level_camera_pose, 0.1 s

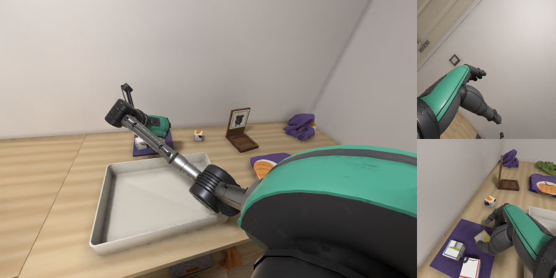R -164 389 559, -18 82 55, 95 0 32, 30, tips 14 16 124, 15 78 125, 6 44 74, -10 41 66, -22 39 59. L -505 -51 78, 44 -3 90, 89 19 -43, 96, tips 15 12 123, 21 -106 124, 4 -106 125, -13 -107 122, -28 -104 102. Base. Head -48 31. Camera 1287, 7 59 80, 99 -11 0
R459597390482582555595500532030t500500500i500500500m500500500r500500500l500500500 L374487270544497590589519457096t500500500i500500500m500500500r500500500l500500500 B500500500 E500500

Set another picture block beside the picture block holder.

R447599385475582552591500542030l501500500
